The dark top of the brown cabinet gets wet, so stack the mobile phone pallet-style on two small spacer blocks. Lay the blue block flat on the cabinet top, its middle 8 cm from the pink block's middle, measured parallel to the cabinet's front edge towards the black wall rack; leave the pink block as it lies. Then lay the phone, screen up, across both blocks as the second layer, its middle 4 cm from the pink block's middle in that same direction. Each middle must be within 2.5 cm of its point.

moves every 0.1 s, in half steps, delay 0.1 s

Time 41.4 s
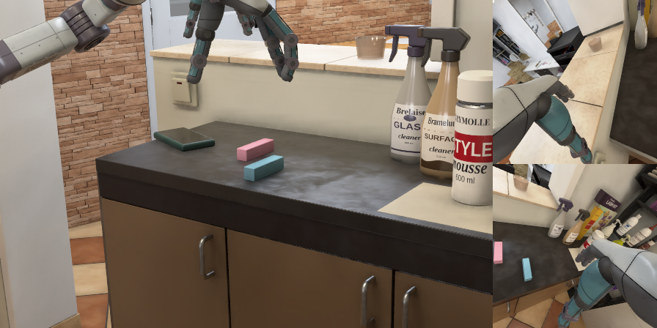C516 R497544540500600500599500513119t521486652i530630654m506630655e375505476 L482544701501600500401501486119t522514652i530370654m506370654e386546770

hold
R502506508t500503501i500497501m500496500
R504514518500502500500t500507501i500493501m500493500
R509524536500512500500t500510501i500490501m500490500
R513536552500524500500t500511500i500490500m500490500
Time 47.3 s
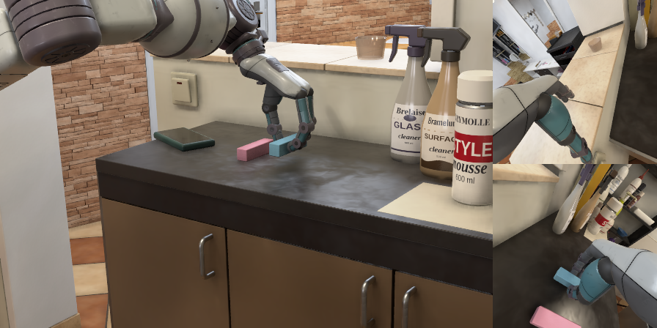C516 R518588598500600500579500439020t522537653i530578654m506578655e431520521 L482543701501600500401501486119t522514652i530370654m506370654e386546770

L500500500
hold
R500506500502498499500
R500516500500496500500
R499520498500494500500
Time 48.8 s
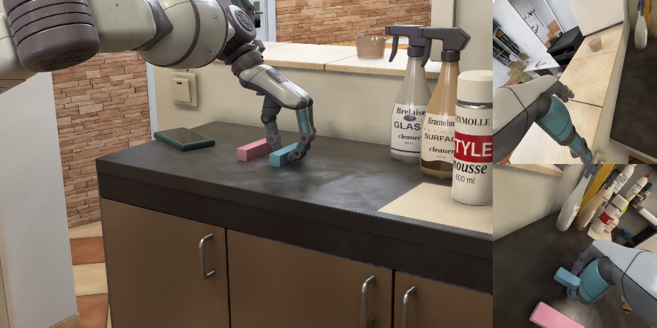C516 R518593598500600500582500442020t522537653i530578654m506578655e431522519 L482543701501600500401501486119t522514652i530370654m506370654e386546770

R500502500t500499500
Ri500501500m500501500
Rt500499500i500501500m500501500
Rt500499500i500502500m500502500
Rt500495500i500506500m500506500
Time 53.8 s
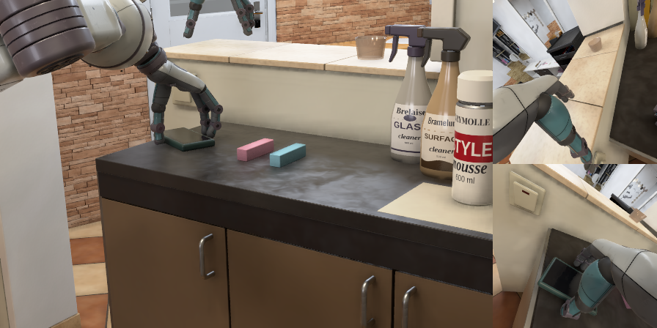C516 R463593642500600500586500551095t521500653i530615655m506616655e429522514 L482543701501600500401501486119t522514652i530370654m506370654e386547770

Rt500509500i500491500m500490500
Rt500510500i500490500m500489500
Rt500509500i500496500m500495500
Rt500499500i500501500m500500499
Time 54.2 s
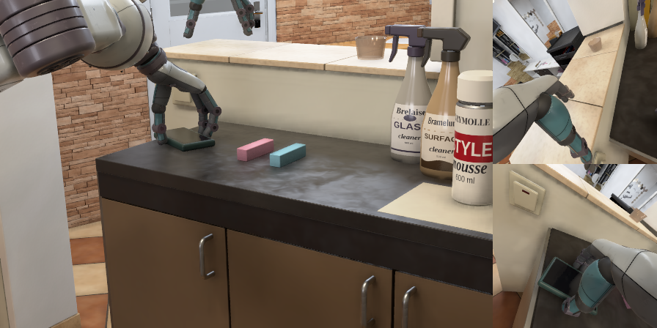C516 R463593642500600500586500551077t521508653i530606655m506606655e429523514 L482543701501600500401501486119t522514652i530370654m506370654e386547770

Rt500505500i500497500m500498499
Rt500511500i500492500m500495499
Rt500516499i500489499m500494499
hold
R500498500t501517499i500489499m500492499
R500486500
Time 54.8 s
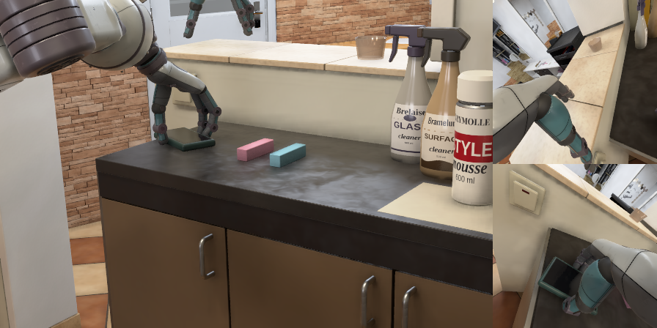C516 R463593642500600500586501551075t521509653i530604654m506605654e429523514 L482543701501600500401501486119t522514652i530370654m506370654e386547770

R502468499
R503444496502496499500
R511426490502492499500e482484487
R535434471500488500500e483502470
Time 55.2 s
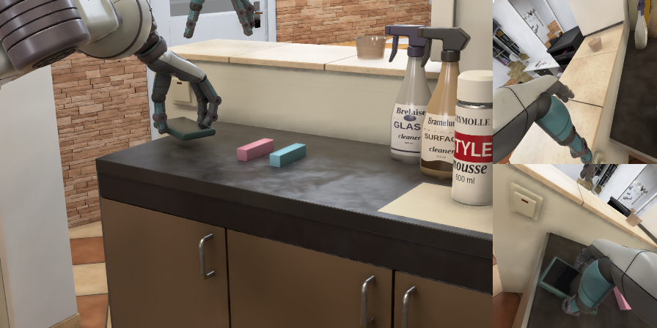C516 R464585642500600500585500553075t522509653i530604654m506604654e427520513 L482544701501600500401501486119t522514652i530370654m506370654e386547770

R561456452500484500500e485520461
R579482438500482500500e487536451
R583494434500482500500e489538456
R583500434500482500500e492540462
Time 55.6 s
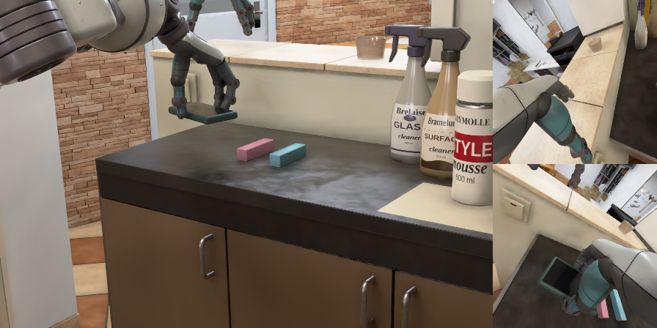C516 R477577632500600500578500562075t522509653i530604654m506604654e424523505 L482544701501600500401501486119t522514652i530370654m506370654e386546770

R581498435500482500500e495540467
R581498435500480500500e498540474
R581498435499480498500e499534480
R578502436499482498500e503532487
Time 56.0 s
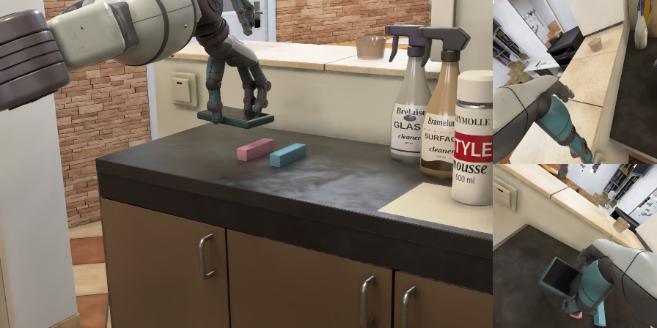C516 R495577618499600500568500573075t522509653i530604654m506604654e423532499 L482543701501600500401501486119t522514652i530370654m506370654e386546770

R572502442499484498500
R557508453500490500500
R544514467500494500500
R522520482
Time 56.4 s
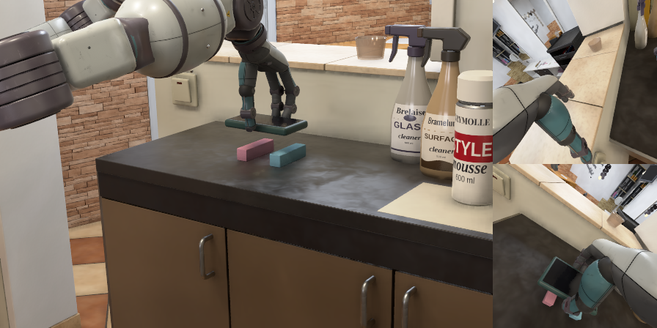C516 R509579606499600500561500579075t522509653i530604654m506604654e424538497 L482543701501600500401501486119t522514652i530370654m506370654e386547770

R508520494
R500512500
hold
hold
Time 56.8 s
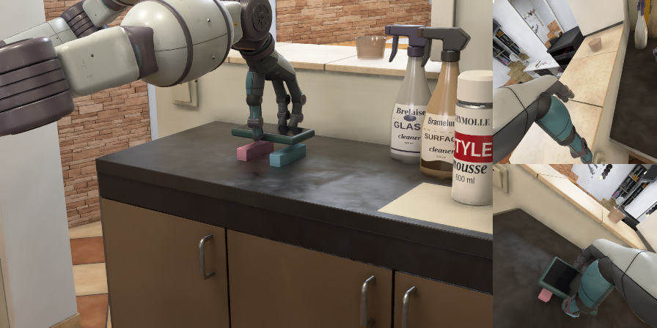C516 R511582605500600500560500580075t522509653i530604654m506604654e425540497 L482543701501600500401501486119t522514652i530370654m506370654e386547770

hold
R498508501
R496516500
R496520500
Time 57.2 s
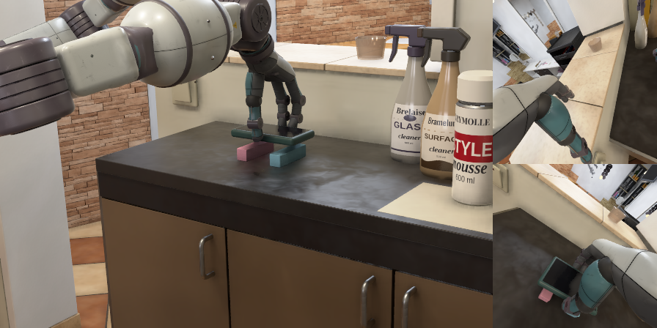C516 R510583605500600500560500580075t522509653i530604654m506604654e424540496 L482543701501600500401501486119t522514652i530370654m506370654e386547770

R497516499
R500512500
R500508500
hold
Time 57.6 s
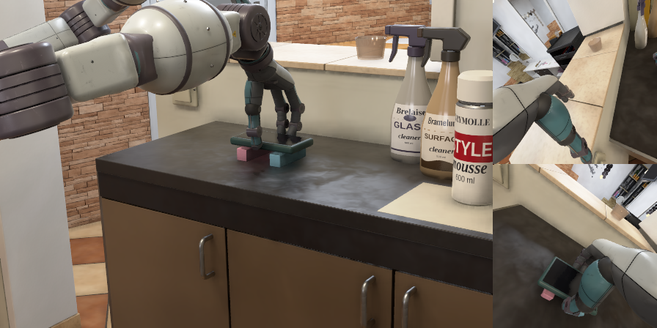C516 R510587605500600500560500580075t522509653i530604654m506604654e424541496 L482543701501600500401501486119t522514652i530370654m506370654e386547770

hold
hold
R500502500t500513500i500492500m500495500
Rt500504500i500497500m500498500
Rt500499500i500501500m500501500
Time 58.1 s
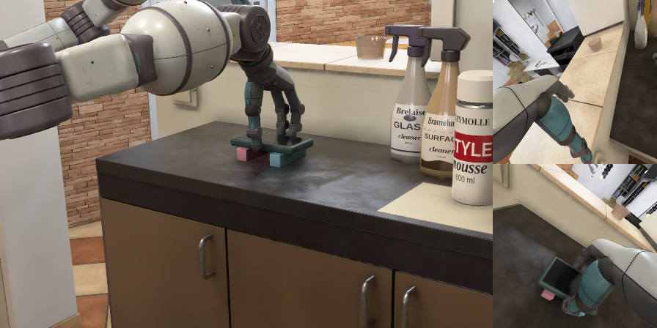C516 R510587605500600500560500580075t522509653i530604654m506604654e424541496 L482543701501600500401501486119t522514652i530370654m506370654e386547770

hold
Ri500501500m500501500
Rt500499500i500501500m500501500
Rt500497500i500503500m500503500
Rt500493500i500508500m500507500
Rt500491500i500510500m500510500
Rt500491500i500511500m500511500
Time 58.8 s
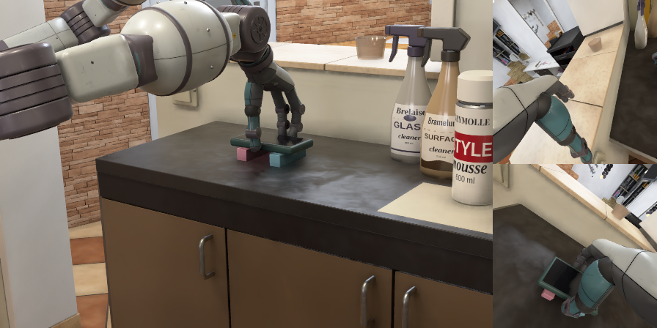C516 R510587605500600500560500580085t521504653i530609655m506609654e424541496 L482543701501600500401501486119t522514652i530370654m506370654e386547770

Rt500494500i500508500m500508500
Ri500504500
R500494500m500502500
R500480500e500500500
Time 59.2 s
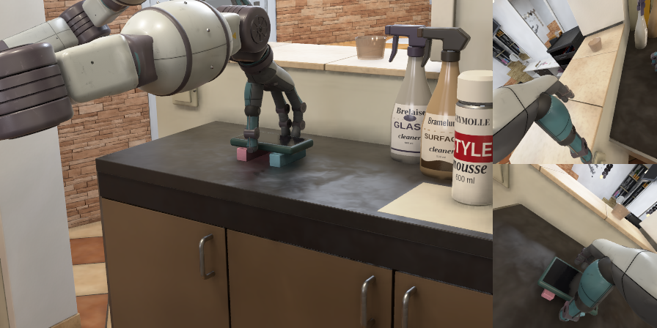C516 R510587605500600500560500580106t521495653i530621655m506620654e424541496 L482543701501600500401501486119t522514652i530370654m506370654e386547770

R497456499
R496430497
R490410489
R480406474e481472489
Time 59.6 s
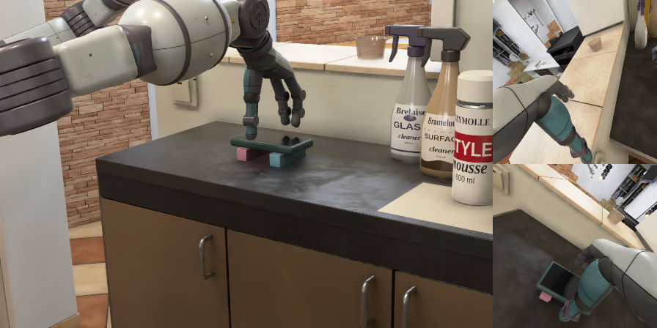C516 R510579604500600500560500580106t521494653i530621655m506621654e424539496 L482544701501600500401501486119t522514652i530370654m506370654e386546770

R468412458
R462426445
R459442445500498500500
R464456451
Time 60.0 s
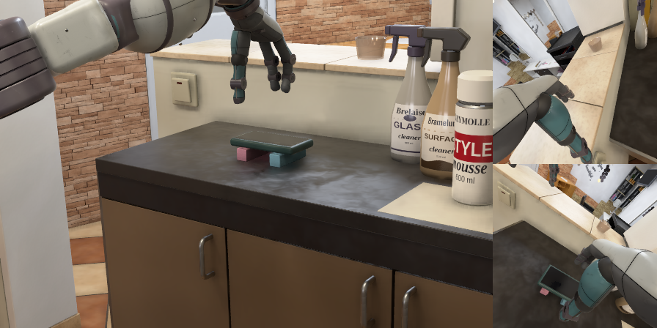C516 R504561597500600500560500580106t521494653i530621655m506621654e418533492 L482544701501600500401501486119t522514652i530370654m506370654e386546770

R473468464
R482480478
R492490488
R498496496
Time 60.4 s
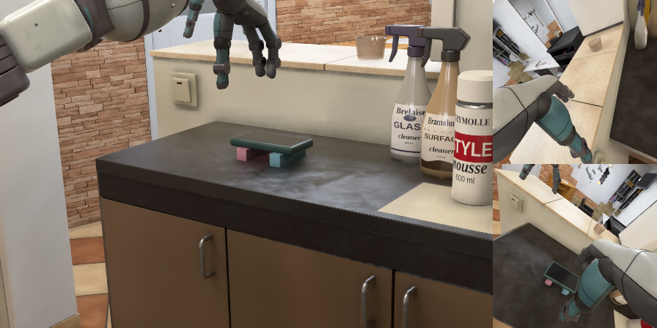C516 R498553588501600500560499580106t521494653i530621655m506621654e412532486 L481543701501600500401501486119t522514652i530370654m506370654e386546770

hold
hold
hold
hold
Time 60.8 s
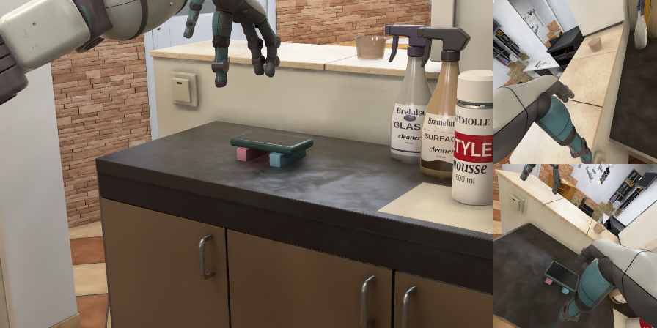C516 R497552588500600500560500580106t521494653i530621655m506621654e412532486 L482544701501600500401501486119t522514652i530370654m506370654e386546770

R500500500
hold
hold
hold
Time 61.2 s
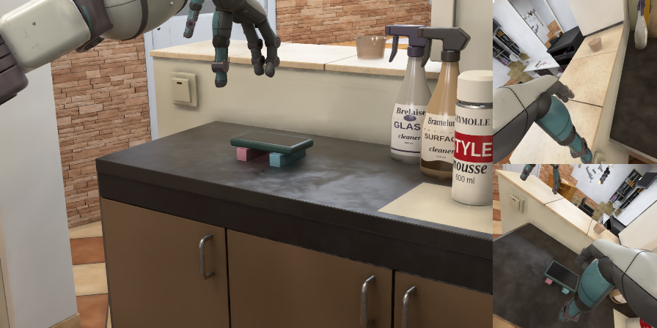C516 R497552588500600500560500580106t521494653i530621655m506621654e412532486 L482543701501600500401501486119t522514652i530370654m506370654e386546770

hold
hold
hold
hold
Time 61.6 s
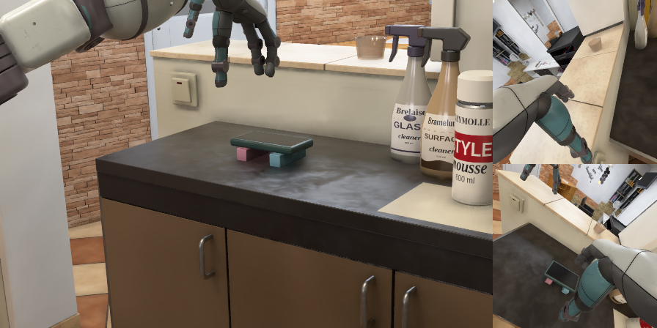C516 R497552588500600500560500580106t521494653i530621655m506621654e412532486 L482543701501600500401501486119t522514652i530370654m506370654e386546770

done
